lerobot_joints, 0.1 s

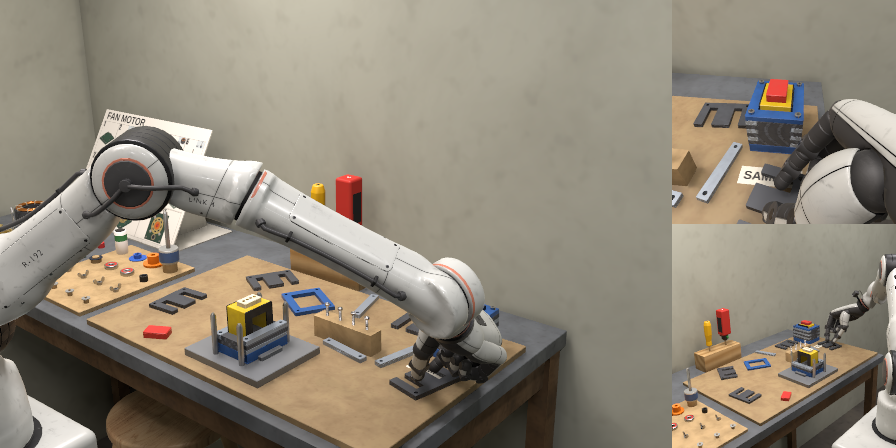R joints 56 44 74 32 73 -78, 585 -425 844, 10 52 -85, 97 -24 -3, 6, tips 21 47 177, 22 85 178, 9 62 106, -14 57 94, -31 55 85. Torso joints 407. Base. Camera -415 -1049 1496, 73 59 -33, 62 -78 -2
{"j1.pos": 56.2, "j2.pos": 44.3, "j3.pos": 74.5, "j4.pos": 32.1, "j5.pos": 73.5, "j6.pos": -77.7, "grip.pos": 4, "thumb_x.pos": 21.3, "thumb_y.pos": 46.8, "thumb_z.pos": 176.8, "index_x.pos": 22.1, "index_y.pos": 85.2, "index_z.pos": 178.0, "middle_x.pos": 9.0, "middle_y.pos": 62.2, "middle_z.pos": 105.7, "ring_x.pos": -13.9, "ring_y.pos": 57.0, "ring_z.pos": 93.9, "little_x.pos": -30.5, "little_y.pos": 55.1, "little_z.pos": 84.7, "t1.pos": 407.0, "forward.pos": 0.0, "left.pos": 0.0, "turn_left.pos": 0.0}

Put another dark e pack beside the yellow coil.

{"j1.pos": 56.1, "j2.pos": 45.0, "j3.pos": 74.7, "j4.pos": 32.9, "j5.pos": 72.7, "j6.pos": -78.2, "grip.pos": 4, "thumb_x.pos": 21.1, "thumb_y.pos": 47.4, "thumb_z.pos": 176.6, "index_x.pos": 21.4, "index_y.pos": 86.1, "index_z.pos": 177.8, "middle_x.pos": 9.1, "middle_y.pos": 62.0, "middle_z.pos": 106.1, "ring_x.pos": -14.6, "ring_y.pos": 57.1, "ring_z.pos": 93.4, "little_x.pos": -29.4, "little_y.pos": 55.0, "little_z.pos": 84.4, "t1.pos": 407.0, "forward.pos": 0.1, "left.pos": 0.0, "turn_left.pos": 0.0}
